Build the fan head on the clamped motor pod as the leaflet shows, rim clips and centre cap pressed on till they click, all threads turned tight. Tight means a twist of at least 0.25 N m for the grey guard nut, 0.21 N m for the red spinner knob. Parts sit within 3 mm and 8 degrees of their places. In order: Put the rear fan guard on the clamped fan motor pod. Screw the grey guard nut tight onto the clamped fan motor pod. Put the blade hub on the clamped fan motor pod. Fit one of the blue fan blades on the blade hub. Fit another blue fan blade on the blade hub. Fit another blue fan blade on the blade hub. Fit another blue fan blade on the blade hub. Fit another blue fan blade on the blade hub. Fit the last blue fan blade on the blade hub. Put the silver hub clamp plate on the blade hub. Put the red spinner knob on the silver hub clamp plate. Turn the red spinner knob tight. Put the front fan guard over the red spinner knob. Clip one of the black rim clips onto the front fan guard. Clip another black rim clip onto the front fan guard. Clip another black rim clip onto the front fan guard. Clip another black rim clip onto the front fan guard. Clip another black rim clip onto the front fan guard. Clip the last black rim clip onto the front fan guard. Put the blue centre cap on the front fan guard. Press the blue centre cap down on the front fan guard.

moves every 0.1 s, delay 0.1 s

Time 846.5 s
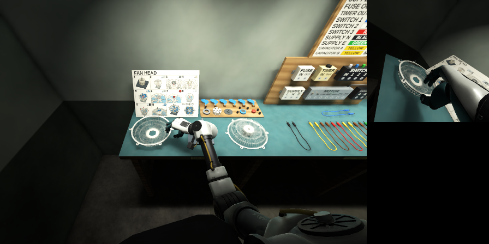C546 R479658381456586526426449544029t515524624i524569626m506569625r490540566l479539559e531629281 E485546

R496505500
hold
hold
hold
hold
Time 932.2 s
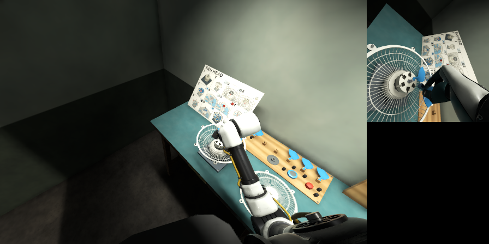C546 R551641362527596506482499598000t515539624i517554626m506544567r490541560l479538555e556632268 E485546

R497506498500502500500
R499501499
hold
hold
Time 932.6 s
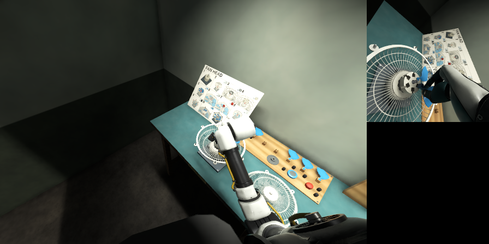C546 R550643362527596505484499599000t515539624i517554626m506544567r490541560l479538555e553632267 E485546

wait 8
R499499500
hold
hold
hold
R499500500501500500500
R499501500
R499502500501501500500
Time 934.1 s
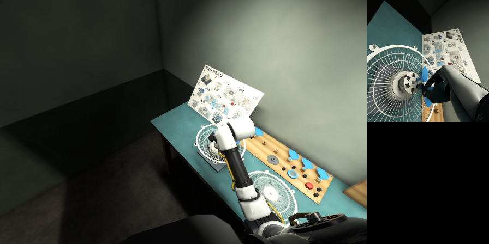C546 R550643362527596506484498599000t515539624i517554626m506544567r490541560l479538555e553632266 E485546

R499502501
hold
R500500499
R500499498
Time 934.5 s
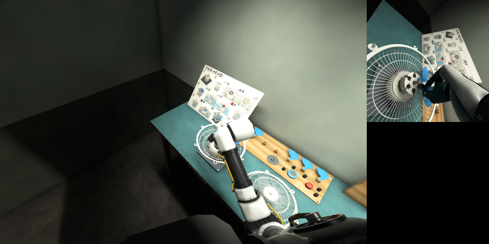C546 R550644363527596506484498599000t515539624i517554626m506544567r490541560l479538555e553633266 E485546

R499499498
R497499499
hold
R498499501
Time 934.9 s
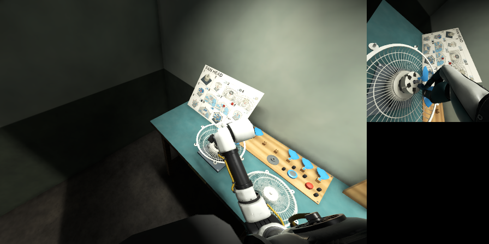C546 R549645362527596506484498599000t515539624i517554626m506544567r490541560l479538555e552633265 E485546

R500500501
hold
R501499499
R500499499
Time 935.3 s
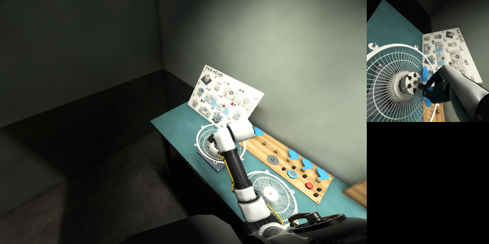C546 R550645363527596506484498599000t515539624i517554626m506544567r490541560l479538555e553633265 E485546

R498500499
R498502499
R498503499
R499503500500499499500
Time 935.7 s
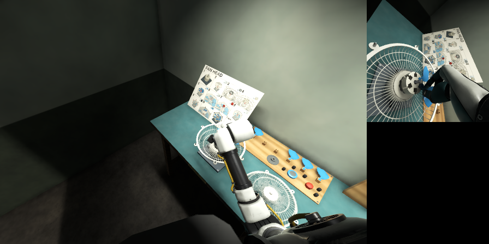C546 R550646362527596506484498599000t515539624i517554626m506544567r490541560l479538555e553633265 E485546

R499503500
R499503500500498500500
R499503499
R499502500
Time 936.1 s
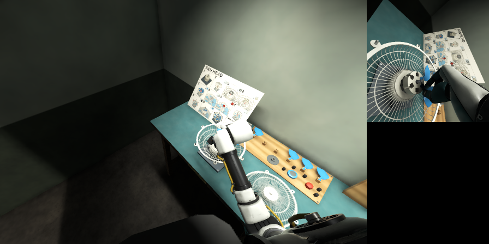C546 R550648363528596507482498598000t515539624i517554626m506544567r490541560l479538555e553633264 E485546

R499501500
R499500500
R499499499
hold
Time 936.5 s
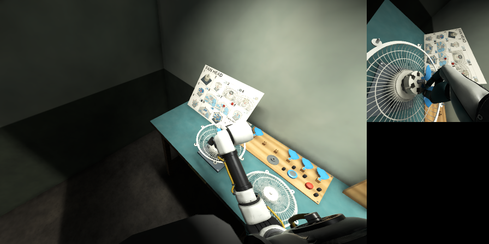C546 R550649363527596507482498598000t515539624i517554626m506544567r490541560l479538555e553633264 E485546

hold
hold
Rt500503499i500496499
Rt500501500i500499500
Rt500498500i500502500
